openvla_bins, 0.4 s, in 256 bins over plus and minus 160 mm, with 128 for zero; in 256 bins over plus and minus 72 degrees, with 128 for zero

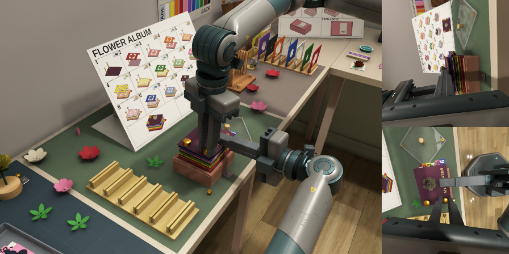R 40 51 823, -2 81 59, 63 47 -62, 18. L 75 29 863, -79 -29 54, 7 84 54, 0. Base. Camera 631, 2 -80 -59

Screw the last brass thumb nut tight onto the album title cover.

127 127 128 128 140 137 23 128 128 128 128 128 128 0 128 128 128
